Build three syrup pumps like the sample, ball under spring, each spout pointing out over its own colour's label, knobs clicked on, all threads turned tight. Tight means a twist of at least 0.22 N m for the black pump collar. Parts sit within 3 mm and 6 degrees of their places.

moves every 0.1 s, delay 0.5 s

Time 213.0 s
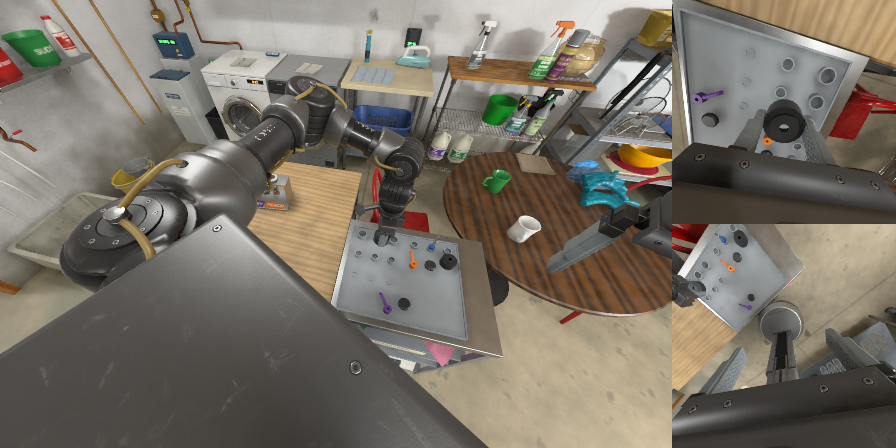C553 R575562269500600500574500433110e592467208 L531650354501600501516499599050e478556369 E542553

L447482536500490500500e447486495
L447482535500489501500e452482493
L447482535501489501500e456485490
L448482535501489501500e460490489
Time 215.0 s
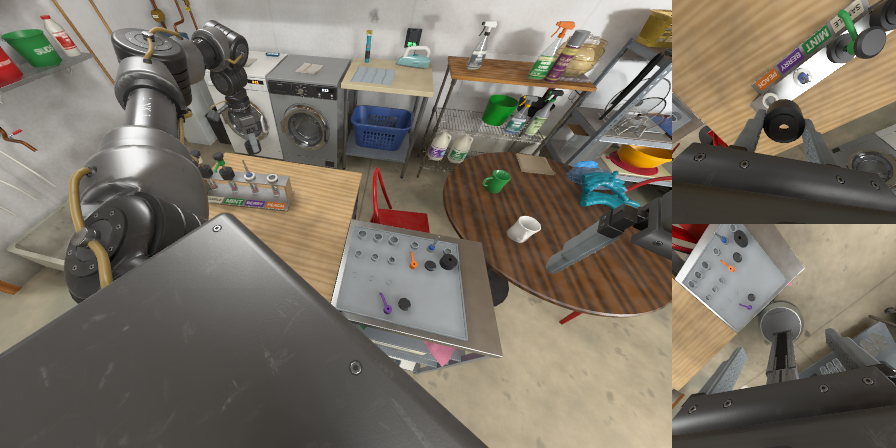C553 R575562269500600500574500433110e592467208 L423619426501600500444501583050e423541366 E542553

Le498503500
L500501500
hold
hold
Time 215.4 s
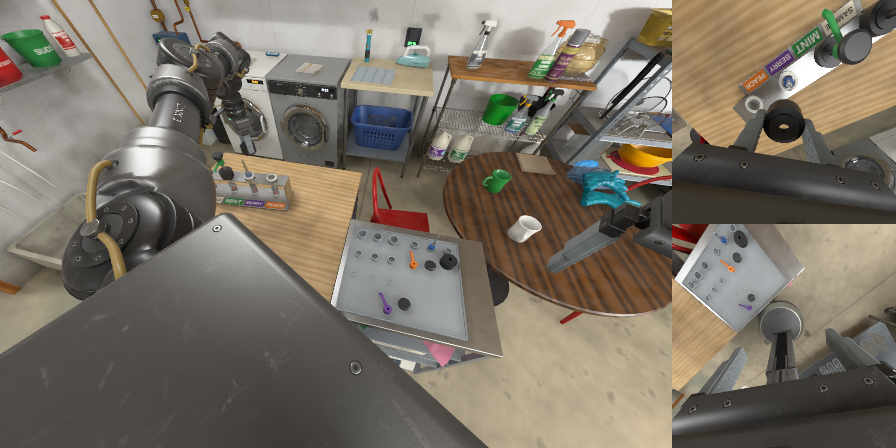C553 R575561269500600500574500433110e591467208 L419625429500600499442501582050e428545369 E542553

hold
hold
hold
L500500499
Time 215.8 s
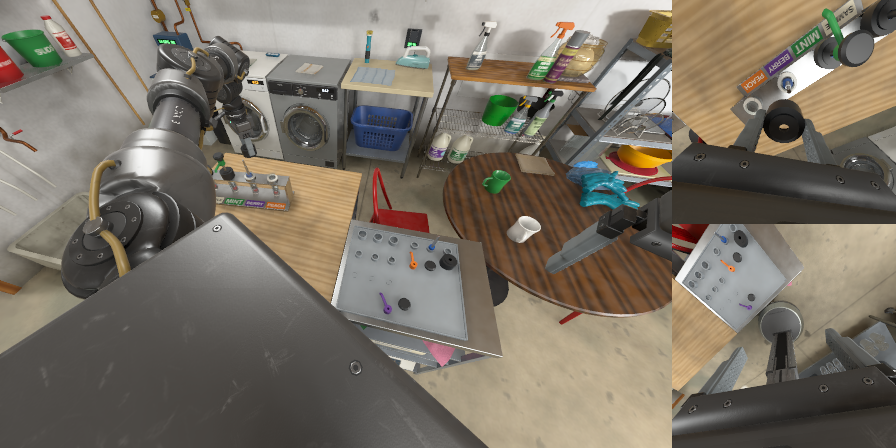C553 R575562269500600500574500433110e592467208 L419626430500600500442500582050e429547369 E542553

L500500499500499500500
L497500497500492500500
L493501495500484500500
L487503491500470500500
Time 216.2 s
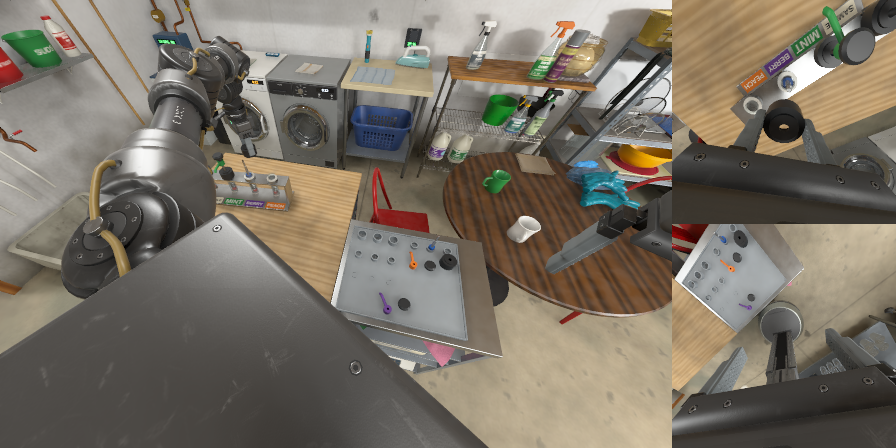C553 R575562269500600500574500433110e592467209 L419626430500600500442500582050e429547369 E542553

L482506488500457500500
L485511490500449500500
L491516494500447499500e489509495
L497518497500448500500e495510499
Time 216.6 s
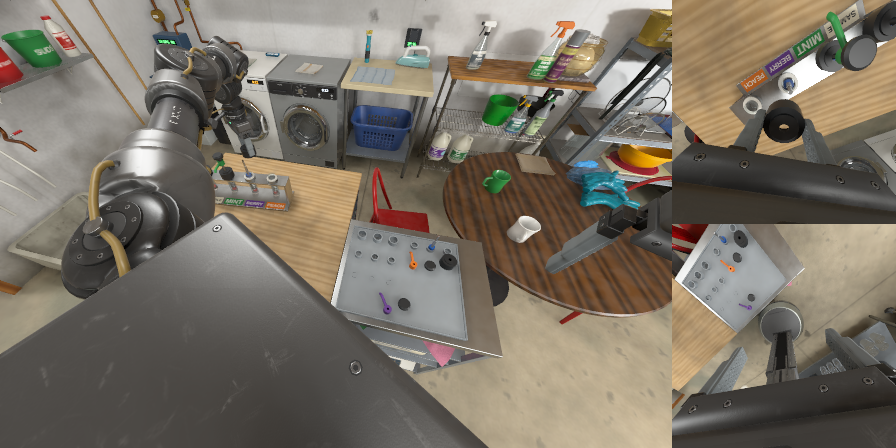C553 R575562269500600500574500433110e591467208 L418627429500600500433500575050e426547368 E542553

L500517499500452500500e499510500
L501516500500451500500e503512501
L500515500500450499500e504512502
L500513500500455499500e505510502
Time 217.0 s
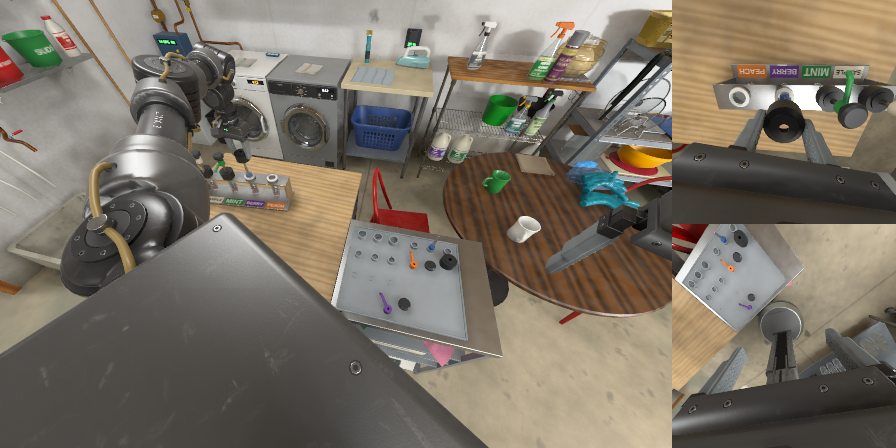C553 R575562269500600500574500433110e592467209 L413632425500600500401500515050e419550366 E542553

L500511500500462500500
L500510500500471500500
L500510500500480500500
L500509500500486500500
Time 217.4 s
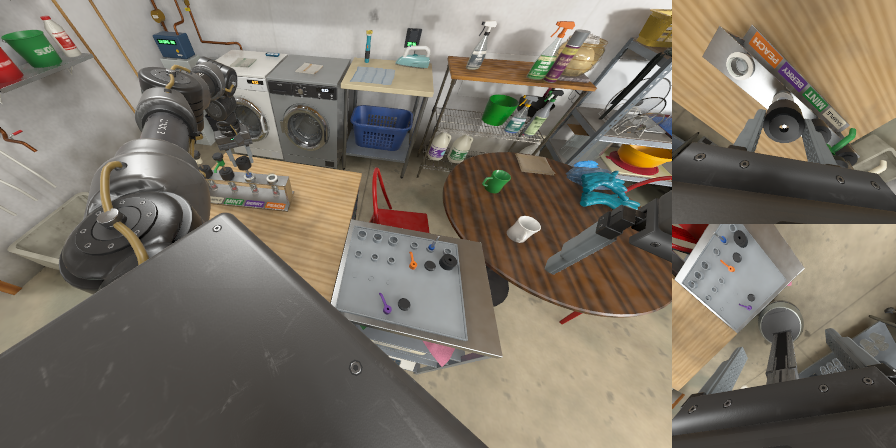C553 R575562269500600500574500433110e591467208 L412638425500600500416500446050e419555366 E542553

L500507500500489500500
L500504499500493500500
hold
hold
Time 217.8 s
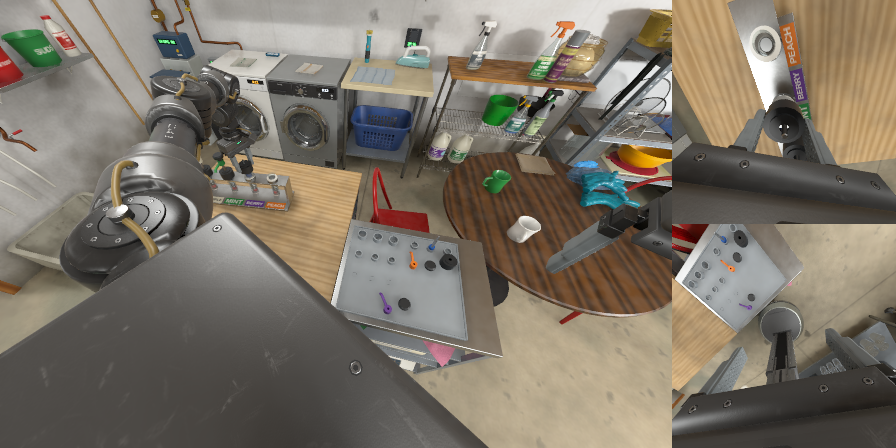C553 R575562269500600500574500433110e592467208 L412643425500600500447500415050e422559367 E542553

hold
L501503500
L501506501
L501507501
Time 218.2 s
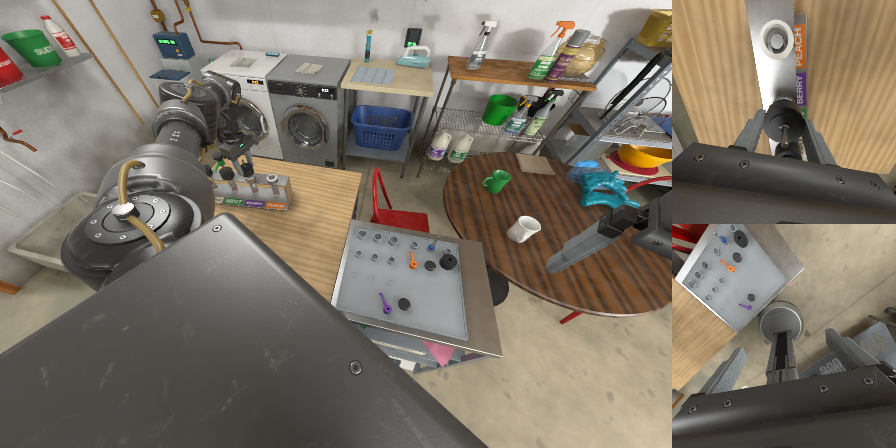C553 R575562269500600500574500433110e592467208 L412645425500600500457500410050e423560367 E542553

L501505500
L500505499
L499504500500501500500
L500504500500510500500
L501504500501521500500
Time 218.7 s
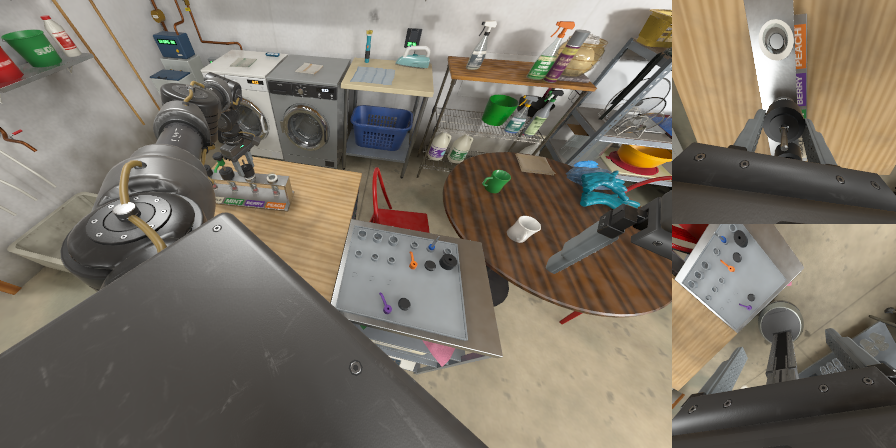C553 R575562269500600500574500433110e592467208 L412647425500600500457500410050e425562367 E542553

L501503500501538500500
L500501500500552500500
L500500500500558500500
L501500500500560500500e493489498
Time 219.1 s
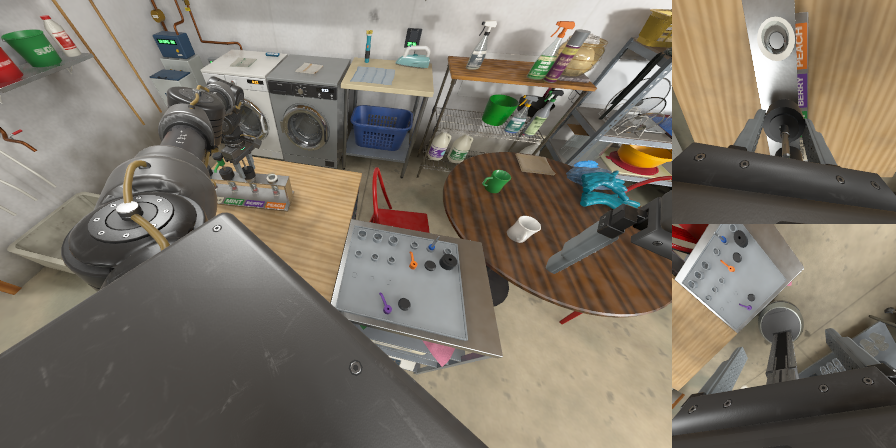C553 R575562269500600500574500433110e592467208 L412649425501600500455500411050e426563367 E542553

L501500500500560500500
L501500500500560500500
L500500500500560500500e500498500
L500500500500559500500e500500500
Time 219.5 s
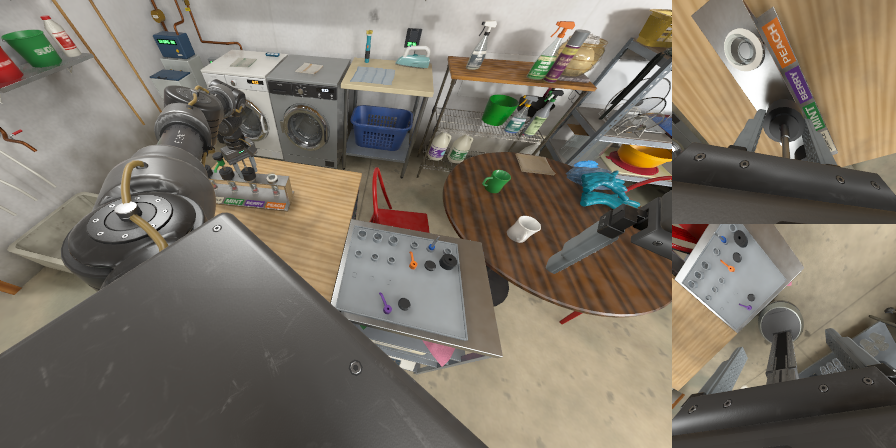C553 R575562269500600500574500433110e592467209 L413650425500600500412500452050e423562367 E542553

L500500500500560500500e500501499
L500500499500560500500e499500499
L500500499500561500500e500501499
L500500499500561500500
